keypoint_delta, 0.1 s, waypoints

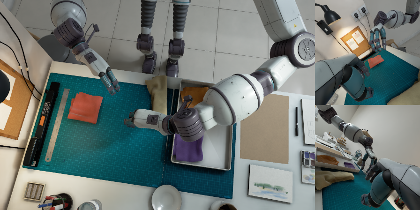R -182 895 358, 30 87 -40, 52 -50 -70, 50, tips 21 23 153, 30 93 155, 6 93 155. L -55 905 201, -24 97 4, 96 24 -15, 40, tips 21 -28 153, 30 -88 155, 5 -88 155. Base. Camera 1038, 1 96 29, 100 -1 0

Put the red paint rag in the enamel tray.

R500501500497501503502497496t500500500i500500500m500500500 L501501500502501499494498501t500500500i500500500m500501500 B475500500
